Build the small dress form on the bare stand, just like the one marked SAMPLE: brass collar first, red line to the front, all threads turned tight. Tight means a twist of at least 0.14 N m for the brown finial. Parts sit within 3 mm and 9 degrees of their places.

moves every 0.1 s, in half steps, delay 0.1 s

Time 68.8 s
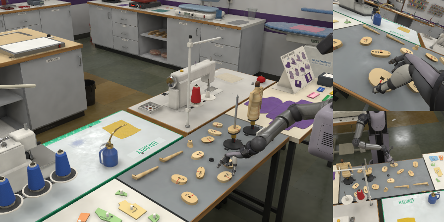C526 R573746602462585463430500571052t512495604i512583606m505536562r492534555e664691646

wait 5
R500500500
hold
hold
R502516499t500502500i500499500
R504534499498500501500t500509502i500492502m500500499r500500499
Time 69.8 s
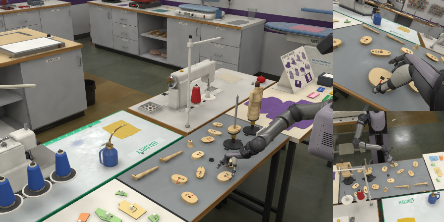C526 R573747602462585463430500571052t512495605i512583606m505536562r492534555e664691646

R504544499t500502500i500498500m500501500r500501500
R502542499t500508501i500493501m500500499r500500498
R501530497t500498499i500503499m500500501r500500501
R499518498t500501499i500504498
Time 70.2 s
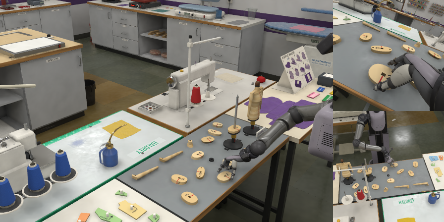C526 R573752602462585462430500571044t512501605i512577607m505537562r492534555e664693645

Ri500506498r500500501
Rt500502499i500504498
Rt500504500i500504498
Rt500505500i500504498
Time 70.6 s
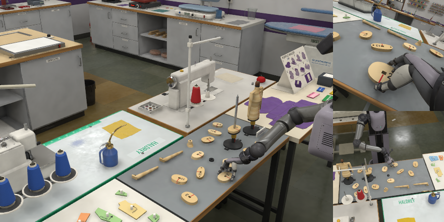C526 R573755602462585462430500571042t513502604i513577607m505536562r492534556e664694644

Rt500505500i500508498
Rt500504500
Rt500504500
Rt500504500
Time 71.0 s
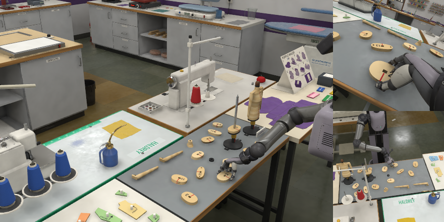C526 R573755602462585462430500571039t513507604i513581606m505536562r492534556e664694644

hold
Rt500503500
Rt500503500
hold
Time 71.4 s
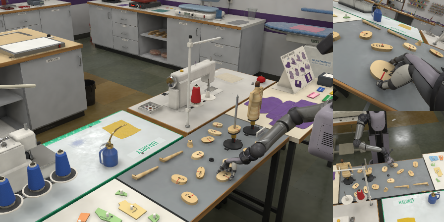C526 R573755602462585462430500571036t513511604i513584606m505536562r492534556e664694644

Rt500498500
Rt500505500i500493502m500500499r500500499
Rt501514498i501485502m500500497r500500497
R502496499t502521496i501479502
R501478504m500500497
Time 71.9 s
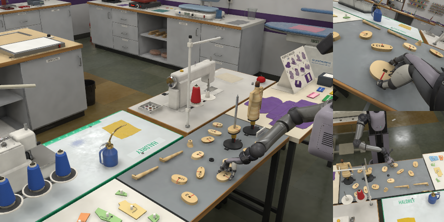C526 R573754602462585462430500571034t512511604i513578607m505536560r492534553e664694644

R505456513502500499500t502522496i500484501m500500497r500500498e508480516
R506428534503500497500i500486501r500500498e518458532
R513406557505500496500m500500497r500500498
R515394575505498496500
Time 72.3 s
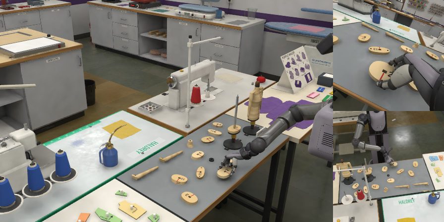C526 R574746606463585464430500571034t513510605i513577607m505536557r492534551e667689648

R520390587505498496500m500500497r500500498
R521388590505498496500e553414544
R522386592e559418538
R524384592503498497500m500501499r500501498e561420531
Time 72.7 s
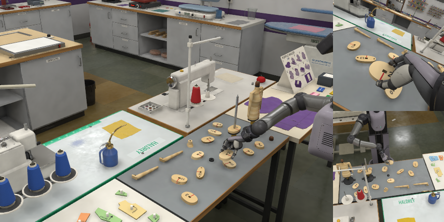C526 R578729621465587465429500571034t513510605i513577607m505536554r492534549e674676656

R524384592e563420525
R525384589501498497500e560426518
R526384591501498497500e558432512
R526382591m500501499r500501499e559442508
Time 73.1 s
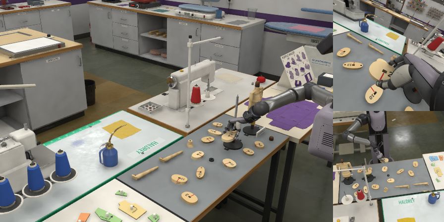C526 R581713633466588466429500570035t513510605i513577607m505537553r492535548e682666659

R526382591
R527382588
R528382586502498499500
R529384588
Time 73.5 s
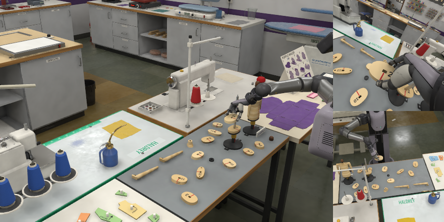C526 R585695648467588466428500570035t513510605i513577607m505538553r492536547e691658660

R531390593500498500500
R534404603497496503500e526484496
R538422612494496507500e523498498
R536450608492494507500
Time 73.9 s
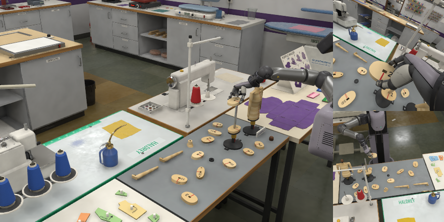C526 R591677666467587465427500568035t513510605i513577607m505538552r492536547e697652659

R533474599492496507500
R526494574494496507500
R516506549
R511510528
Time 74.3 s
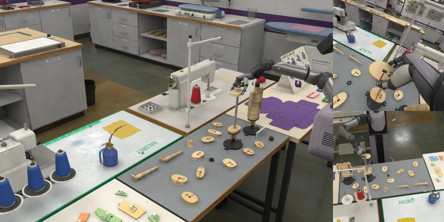C526 R595675678465585460426501567035t513510605i513577607m505538552r492536547e699653659

R505510513
hold
hold
hold
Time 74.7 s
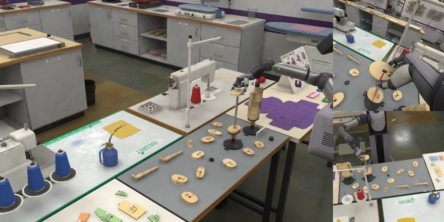C526 R596676681464585460425500567035t513510605i513577607m505538552r492536547e699654659

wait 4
R500498496
hold
hold
R499498496
hold
hold
R500500496
R504502494500504500500
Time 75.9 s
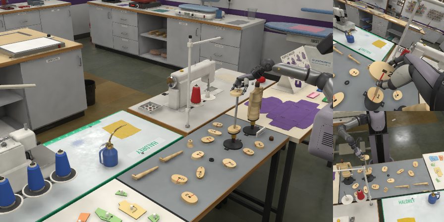C526 R596676681465585460425500567035t513510605i513577607m505538552r492536547e699654659

R505506492501506497500
R504508492
R502510493
R501512497
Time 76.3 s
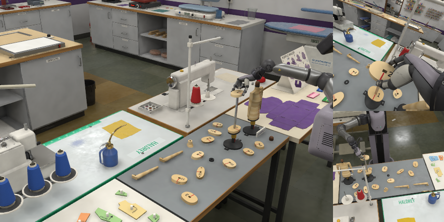C526 R597678680464585461427501568035t513510605i513577607m505538552r492536547e700654659

R501514497
R501514497
R499514498
hold
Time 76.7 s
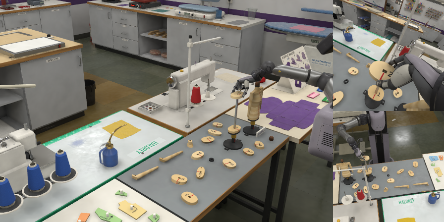C526 R597680680464585461427501569035t513510605i513577607m505538552r492536547e701655659

Ri500487501
hold
hold
R500522496
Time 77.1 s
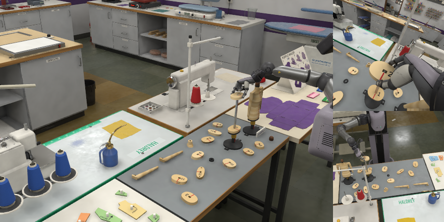C526 R597681680464585461427501569035t513510605i512577607m505538552r492536547e701655659

R500548496
R499580498
R499602498
R499616498
